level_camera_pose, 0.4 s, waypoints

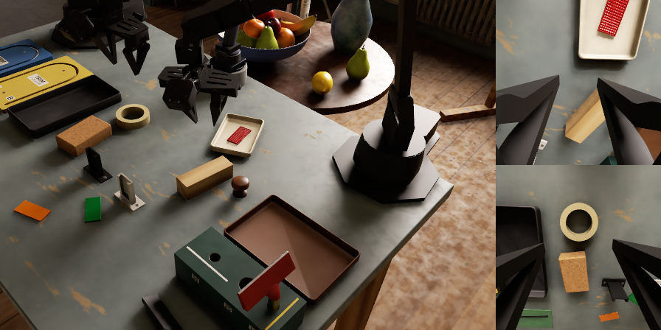R -235 498 881, 3 100 4, 79 0 -62, 66. L -60 552 771, 8 100 4, 96 -6 -28, 37. Camera 641, 3 65 76, 100 -5 0
R441625470503600504579500438066 L485638443508600504596494472037

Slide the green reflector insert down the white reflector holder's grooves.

L454636420505599485600495501038
